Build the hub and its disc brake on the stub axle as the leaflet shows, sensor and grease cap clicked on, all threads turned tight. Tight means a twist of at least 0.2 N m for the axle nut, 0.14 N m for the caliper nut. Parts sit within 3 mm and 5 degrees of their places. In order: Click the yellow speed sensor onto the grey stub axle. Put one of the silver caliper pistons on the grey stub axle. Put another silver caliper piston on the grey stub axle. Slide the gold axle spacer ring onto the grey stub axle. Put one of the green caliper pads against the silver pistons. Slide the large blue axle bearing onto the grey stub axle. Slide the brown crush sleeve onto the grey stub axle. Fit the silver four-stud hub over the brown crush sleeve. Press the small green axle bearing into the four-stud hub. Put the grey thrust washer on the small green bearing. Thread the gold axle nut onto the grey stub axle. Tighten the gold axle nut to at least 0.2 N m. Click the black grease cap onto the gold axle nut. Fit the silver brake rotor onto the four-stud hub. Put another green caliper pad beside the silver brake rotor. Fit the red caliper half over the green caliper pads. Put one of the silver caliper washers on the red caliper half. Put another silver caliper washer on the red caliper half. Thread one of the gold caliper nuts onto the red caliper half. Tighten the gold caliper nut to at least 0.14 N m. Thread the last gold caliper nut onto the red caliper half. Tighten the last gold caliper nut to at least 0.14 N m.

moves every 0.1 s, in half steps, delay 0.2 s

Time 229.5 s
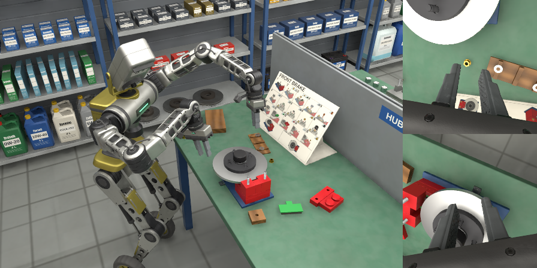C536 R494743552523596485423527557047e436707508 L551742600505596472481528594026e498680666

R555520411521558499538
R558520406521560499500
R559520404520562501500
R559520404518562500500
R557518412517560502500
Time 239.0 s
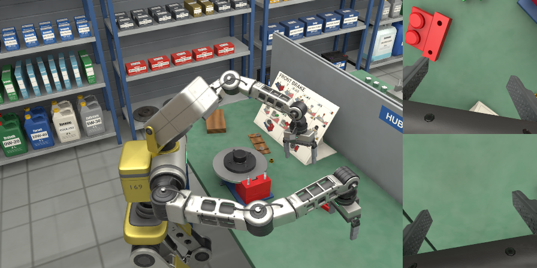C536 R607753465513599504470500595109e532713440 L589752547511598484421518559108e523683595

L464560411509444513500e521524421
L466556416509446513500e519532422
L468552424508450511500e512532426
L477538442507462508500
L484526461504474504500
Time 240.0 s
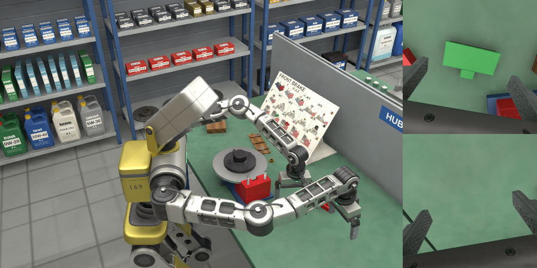C536 R607753465513599504470500595109e532713440 L577773516500600500400500497108e530695566

L498548499
L498556499502500501500
L501548498
L500538500e508532502
L502526501e506528510
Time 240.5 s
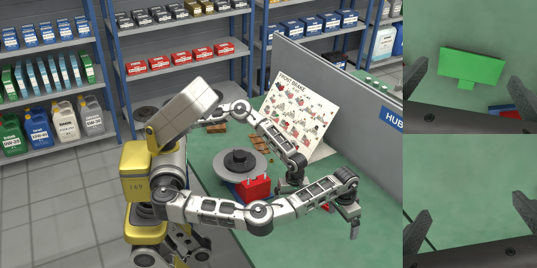C536 R607753465513599504470500595109e532713440 L576782516500600500400500497108e531699565

L502514501e503516508
L500504500e500502500
hold
hold
hold
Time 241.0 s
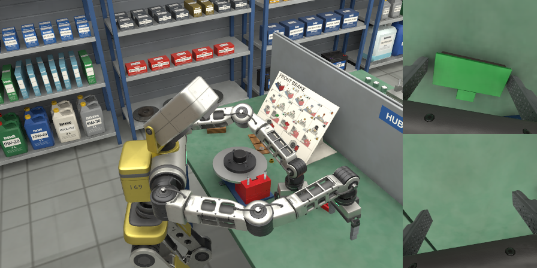C536 R607753465513599504470500595109e532713440 L576787516500600500400500497108e532705566

L500500500500500500460
L500500500500500500460
L500500500500500500460
L500500500500500500490
L500500500500500500490
L500500500500500500490
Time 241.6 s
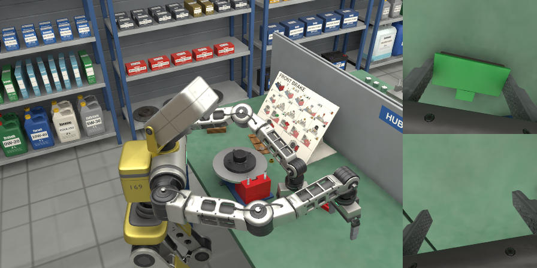C536 R607753465513599504470500595109e532713440 L576787516500600500400500497089e532704566

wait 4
L497470501500504500500
L493438505500514500500
L482408513498540499500
L471392523500564500500
L463380529500578500500
L461384530500586500500
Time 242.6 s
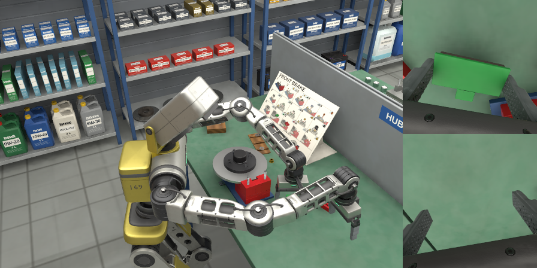C536 R607753465513599504470500595109e532713440 L574776517500600500401500511090e531697570

L457406532500590500500
L456434534502594501500
L456464534502596501500
L455488533500598500500
L455500533500598500500
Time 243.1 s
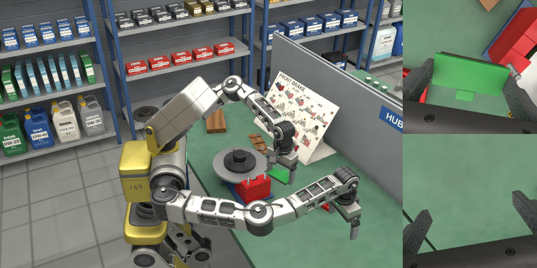C536 R607753465513599504470500595109e532713440 L564749525501600500439500579090e525683585

L455500533500598500500
L455500533500598500500e487506549
L456500534502598501500
L455498533502596501500
L455502531500596500500
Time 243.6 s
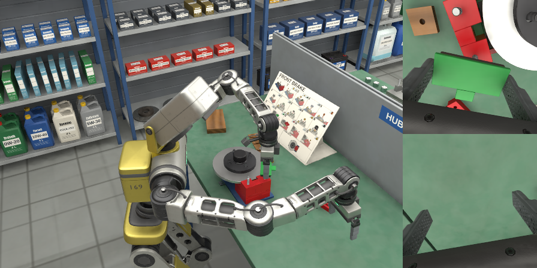C536 R607753465513599504470500595109e532713440 L551748534501600500526500597090e522685600

L460514531500588500500
L467528526500576500500
L479542516502546501500
L490546506502518501500e504516504
L497530501e504506497
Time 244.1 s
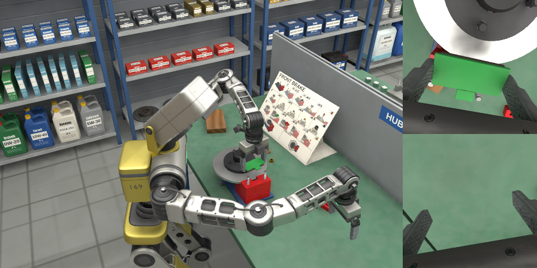C536 R607753465513599504470500595109e532713440 L541750542501600500586499551090e519690612

L499510497500502500500
hold
L500498500
hold
hold
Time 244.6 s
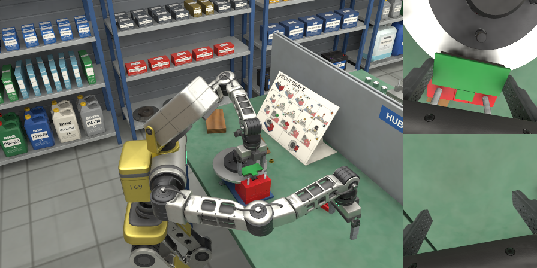C536 R607753465513599504470500595109e532713440 L539758543501600500593499538090e520693612

L500518500
L500538500497498501500
L497538501
L497526501500500500500
L498514499
hold
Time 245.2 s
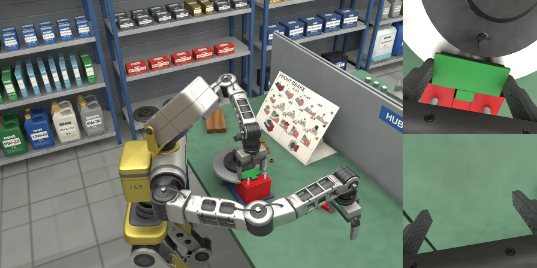C536 R607753465513599504470500595109e532713440 L539764544500600499592500538090e520696613

hold
hold
L500508500
L502508501
L501508503
